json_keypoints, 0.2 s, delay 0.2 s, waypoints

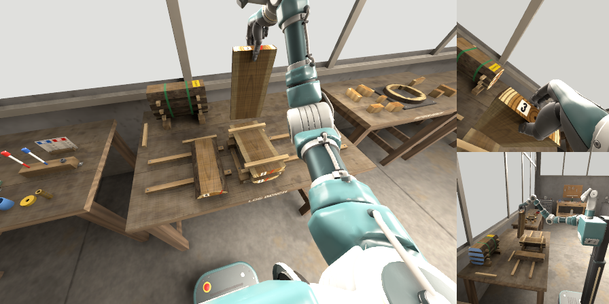R 730 -275 456, 19 -1 -98, 98 0 19, 27, tips 19 8 125, 22 51 123, 6 50 123, -11 43 56, -22 42 50. Base. Head -15 50. Camera 132 -24 648, 62 -16 -77, -26 -97 0
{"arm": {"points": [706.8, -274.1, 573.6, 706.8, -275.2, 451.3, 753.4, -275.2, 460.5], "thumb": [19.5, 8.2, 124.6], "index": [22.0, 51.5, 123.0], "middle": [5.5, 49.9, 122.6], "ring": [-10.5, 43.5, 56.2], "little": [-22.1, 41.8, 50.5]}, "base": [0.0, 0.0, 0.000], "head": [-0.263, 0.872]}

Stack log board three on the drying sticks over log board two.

{"arm": {"points": [706.9, -275.9, 558.7, 714.5, -276.3, 437.8, 745.7, -274.1, 444.0], "thumb": [17.8, 53.4, 112.7], "index": [18.8, 31.6, 111.1], "middle": [4.6, 31.6, 109.3], "ring": [-10.7, 43.7, 56.1], "little": [-21.4, 40.9, 51.0]}, "base": [0.0, -0.6, 0.000], "head": [-0.261, 0.872]}
